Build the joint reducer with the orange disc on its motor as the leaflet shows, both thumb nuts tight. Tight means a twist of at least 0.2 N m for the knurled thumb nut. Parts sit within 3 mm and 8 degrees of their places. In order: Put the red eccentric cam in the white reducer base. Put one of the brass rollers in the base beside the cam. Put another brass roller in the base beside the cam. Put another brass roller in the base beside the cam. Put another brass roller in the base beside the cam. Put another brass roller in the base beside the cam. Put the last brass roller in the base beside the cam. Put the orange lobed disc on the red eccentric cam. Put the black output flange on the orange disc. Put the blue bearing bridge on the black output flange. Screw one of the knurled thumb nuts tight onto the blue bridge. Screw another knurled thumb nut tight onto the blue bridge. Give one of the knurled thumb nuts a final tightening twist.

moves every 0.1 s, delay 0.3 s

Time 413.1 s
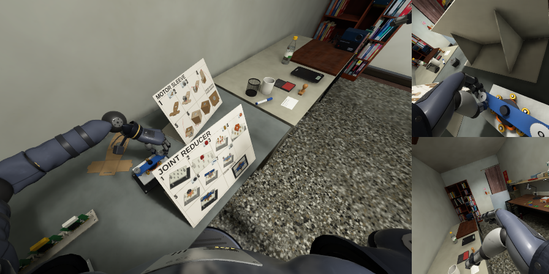C551 R609518345499540592594469515096t515488623i521606624m504606625r487607622l472604602e637551254 L449639338500600500401500483015t517468624i524435625m505441624r490458556l478458551e378581274

L501500498500511500500
L500500498500511501500
L500500497500511501500
L500500497500511500500
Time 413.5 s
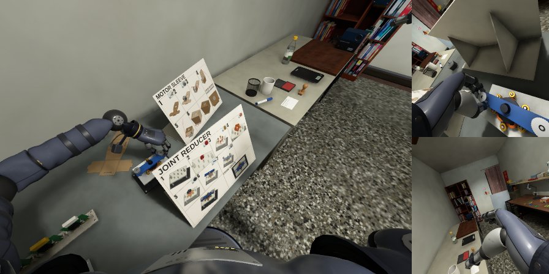C551 R609518345499540591594469515096t515488623i521606624m504606625r487607622l472604602e637551254 L449639338501600500400501494015t517468624i523435625m505440624r490458556l478458551e379582276

L500500497499507500500t500466484
hold
hold
L500500497500505500500
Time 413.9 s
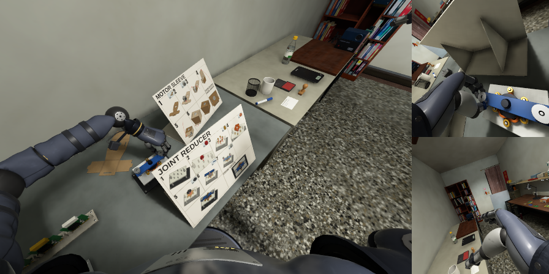C551 R609518345499540591594469515096t515488623i521606624m504606625r487607622l472604602e637551253 L449639338500600501400500507015t517468624i524435625m504440624r490457556l478458551e381582277

L500500497500510500500
L500500496500512501500
L499500496500511501500
L499500496499511500500e505497508
